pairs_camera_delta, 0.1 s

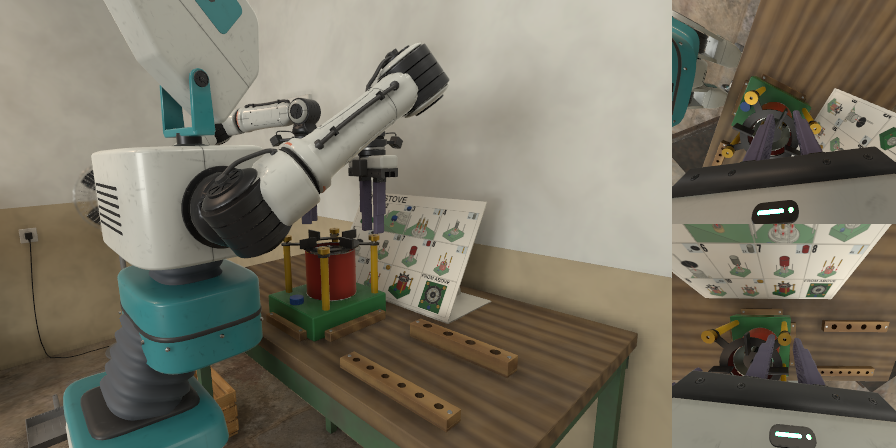R 87 6 928, 3 98 18, 53 14 -84, 35. L -66 -16 993, 3 98 19, 26 -19 95, 35. Base. Camera 398, -3 -98 -18

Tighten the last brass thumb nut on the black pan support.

R: position x=+3 y=+17 z=+4 rotation rx=-0.1 ry=-2.9 rz=-0.6 | L: position x=-18 y=-1 z=-15 rotation rx=-0.8 ry=-8.8 rz=-1.7 | base forward=+0 left=+0 turn_left=+0.0
